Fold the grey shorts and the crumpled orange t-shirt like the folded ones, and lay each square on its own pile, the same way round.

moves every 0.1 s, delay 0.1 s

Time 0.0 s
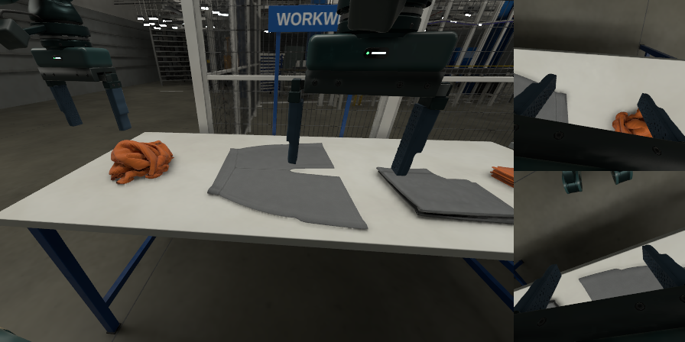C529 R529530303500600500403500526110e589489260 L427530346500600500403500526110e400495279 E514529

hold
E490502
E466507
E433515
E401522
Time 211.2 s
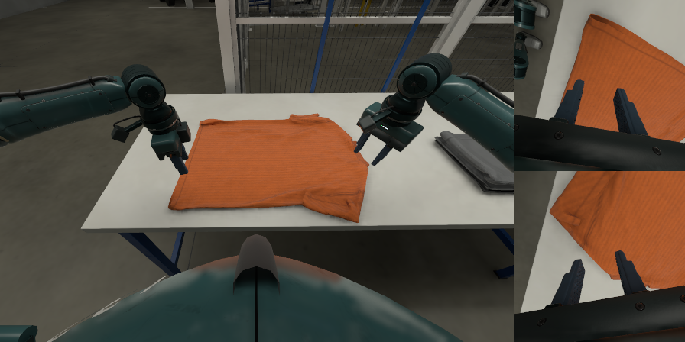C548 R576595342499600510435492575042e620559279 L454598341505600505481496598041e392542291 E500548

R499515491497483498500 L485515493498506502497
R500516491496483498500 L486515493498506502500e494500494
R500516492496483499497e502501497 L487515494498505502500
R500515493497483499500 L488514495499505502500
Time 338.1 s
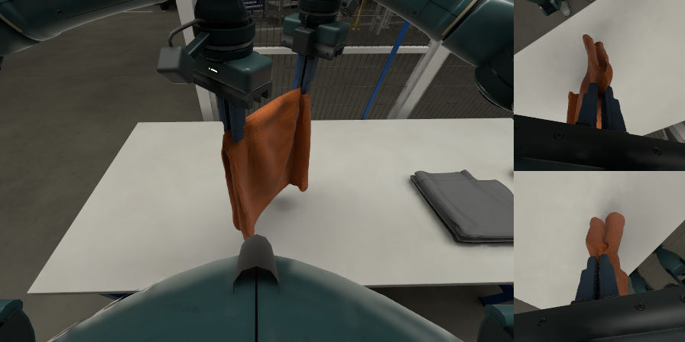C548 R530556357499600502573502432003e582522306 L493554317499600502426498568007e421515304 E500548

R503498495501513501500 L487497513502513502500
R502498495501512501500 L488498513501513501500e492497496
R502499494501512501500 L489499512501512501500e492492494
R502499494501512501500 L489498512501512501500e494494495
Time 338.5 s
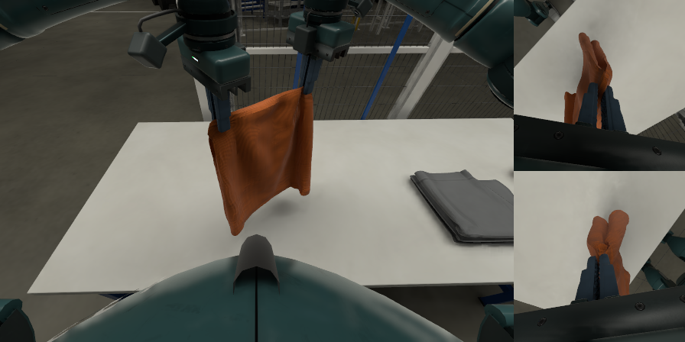C548 R531555355498600504559504419003e585522305 L487553323498600504441496581007e417515303 E500548

R501499494501511501500 L491498512501512501500
R500499495501511501500 L492499512502511501500
R500499495502511501500 L493500511502510501500
R500499495502510501500 L493500511503510501500
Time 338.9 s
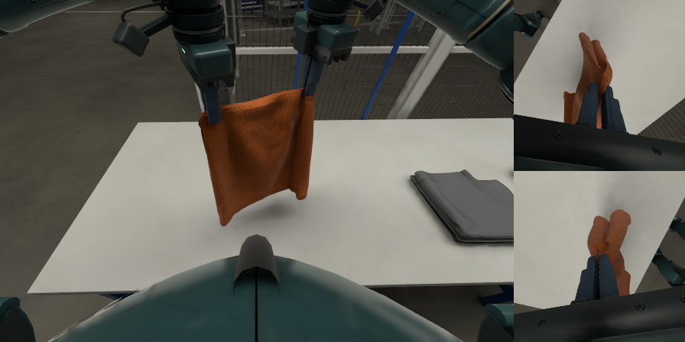C548 R531554352498600506544506410003e588522304 L483553329497600506456493590007e415514302 E500548

R500500495503509501500 L494500511503510501500
R500500495503509501500 L494500511503510501500
R500500495502509501500 L495499511503509501500
R500500495502509501500 L495499510503508501500
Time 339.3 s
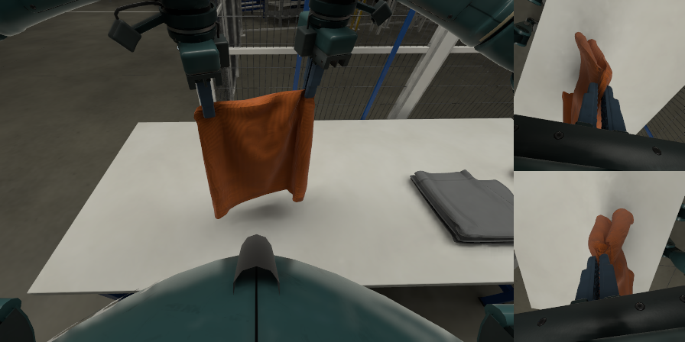C548 R531554350498599511530511405003e591522303 L480553334497599511470489595007e413515301 E500548

R499500495503509501500 L496500510503508500500
R499499495503508500500 L496500510503509500500
R499499495502508500500 L496500509503508501500
R500500494502508501500 L497500509502508501500
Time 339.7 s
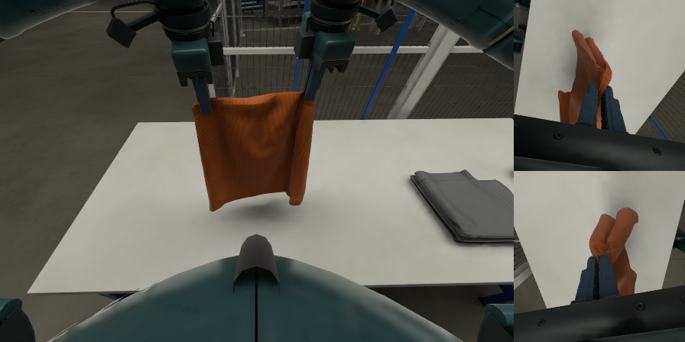C548 R531554348498599515517515403003e593522302 L478553338498599516483484597007e412516301 E500548

R500500495502507501500 L498500509502508501500
R499500495502507501500e503494497 L498500509503507500500
R498500495502507500500e502496498 L497500509503507500500
R499499495502507500500e501498499 L497499508502507501500
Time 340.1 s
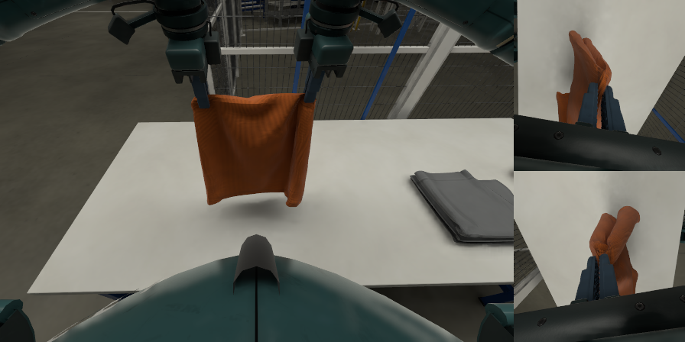C548 R530554346499598519506519402003e594521301 L477553342499598519494481598007e411517301 E500548

R499500497 L499499505
R500500499
hold
hold
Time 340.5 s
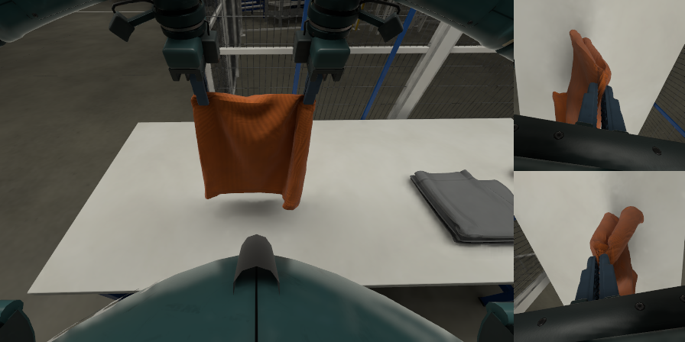C548 R530554344501598520500520402003e594521301 L476553344500598521500479598007e411518301 E500548

hold
hold
hold
hold
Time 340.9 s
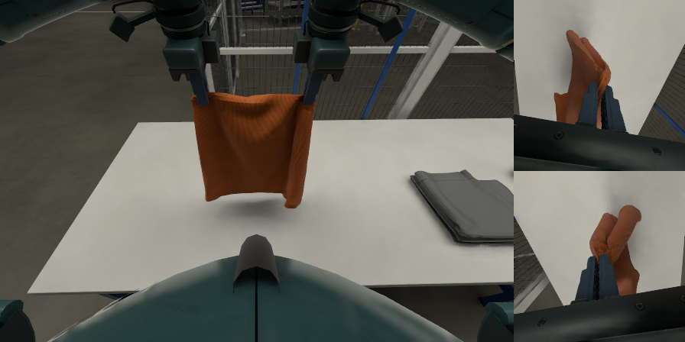C548 R530554344501598520500520402003e594521301 L476553344500598521500479598007e411518301 E500548

hold
hold
hold
hold
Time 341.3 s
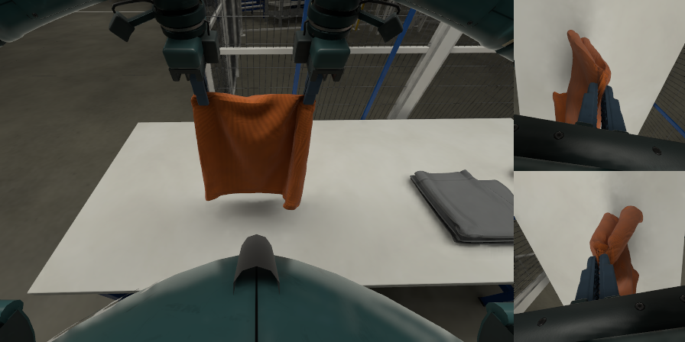C548 R530554344501598520500520402003e594521301 L476553344500598521500479598007e411518301 E500548

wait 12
B500499500
B500498500
L500500500500501500500 B500496500
B500495500
B500494500
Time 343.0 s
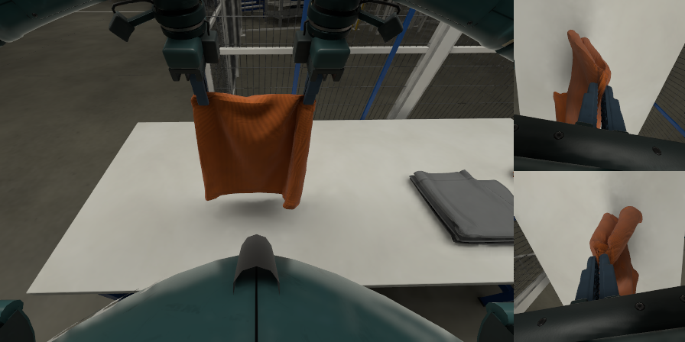C548 R530554344501598520500520402003e595521301 L476553344500598521500479598007e411518301 E500548

B500493500
B499492500
B499490500
B500489500
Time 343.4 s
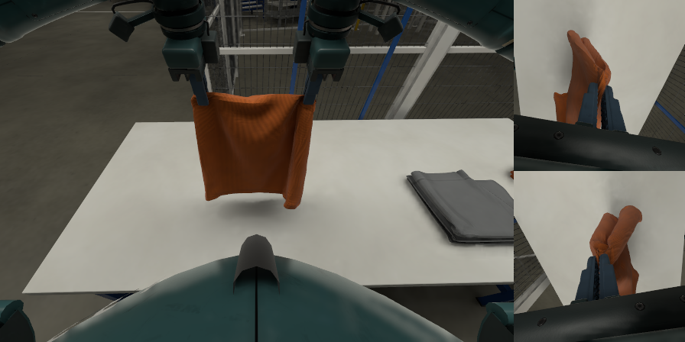C548 R530554344501598520500520402003e595521301 L476553344500598521501479598007e411518301 E500548

B500488500
B500487500
B500486500
B499484500
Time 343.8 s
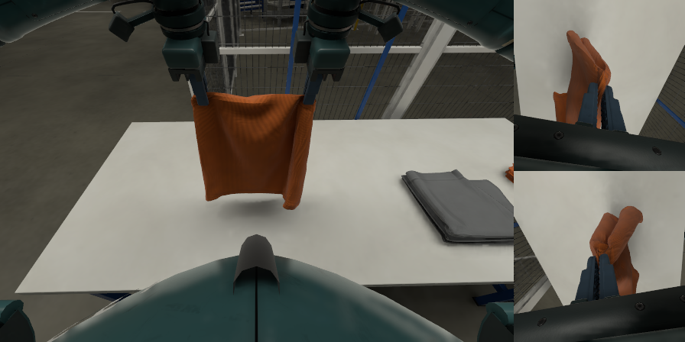C548 R530554344501598520500520402003e595521301 L476553344500598521501479598007e411518301 E500548

B499483500
B499482500
B500481500
L500500500 B500480500
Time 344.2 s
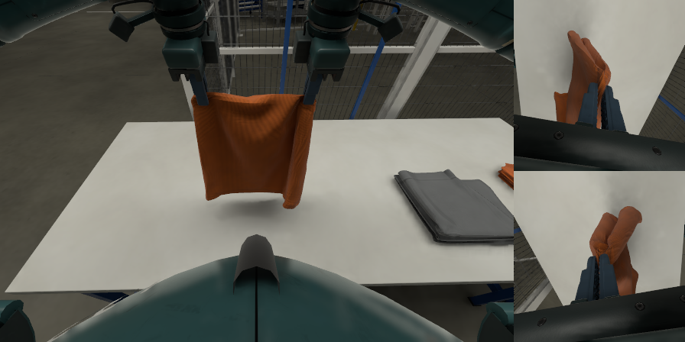C548 R530554344501598520500520402003e594521301 L476553344500598521501479598007e411518301 E500548

R501500500 B499479500
B499478500
B499477500
B499476500
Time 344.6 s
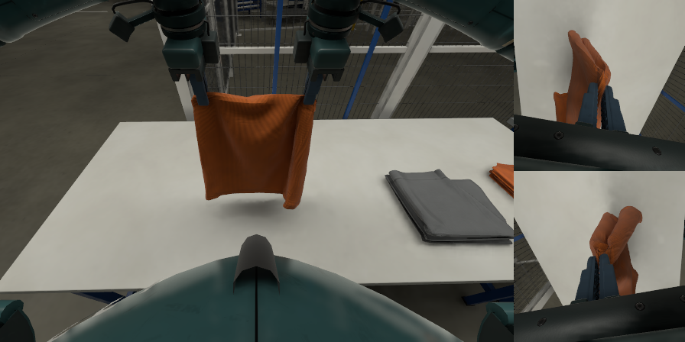C548 R530554344501598520500520402003e595521301 L476553344500598521501479598007e411518301 E500548

B499475500
B500474500
B500472500
B499472500
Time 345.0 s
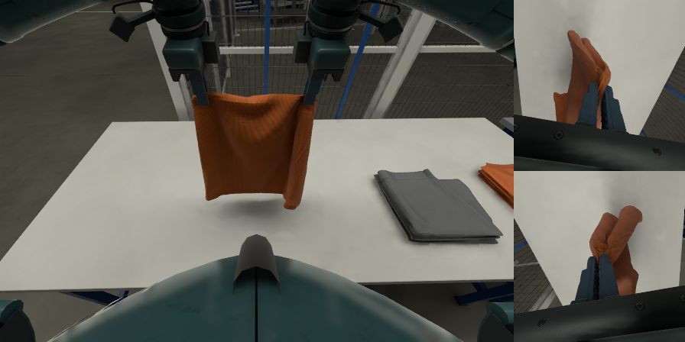C548 R530554344501598520500520402003e595521301 L476553344500598521501479598007e411518301 E500548

B499471500
B499470500
B499469500
B499469500
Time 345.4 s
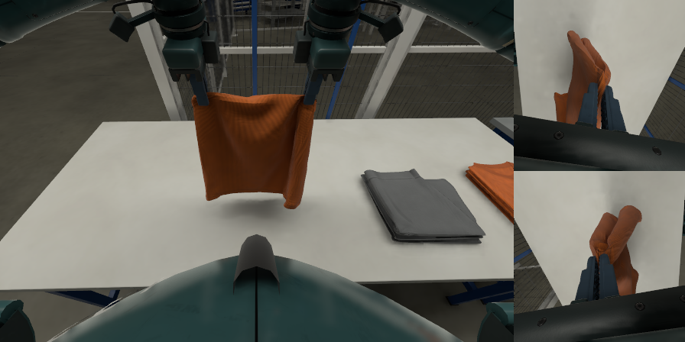C548 R530554344501598520500520402003e595521301 L476553344500598521501479598007e411518301 E500548

B499468500
B499467500
B499466500
B499466500
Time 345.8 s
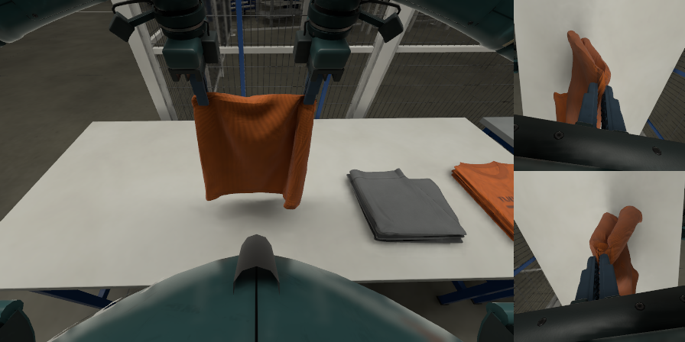C548 R530554344501598520500520402003e597521301 L476553344500598521501479598007e413518301 E500548

B499466500
B499464500
B499463500
B499463500
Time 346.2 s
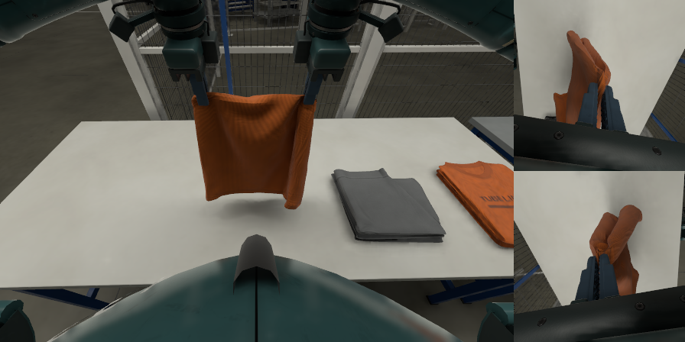C548 R530554344501598520500520402003e595521301 L476553344500598521501479598007e411518301 E500548

B499463500
B499463500
B499462500
B499461500
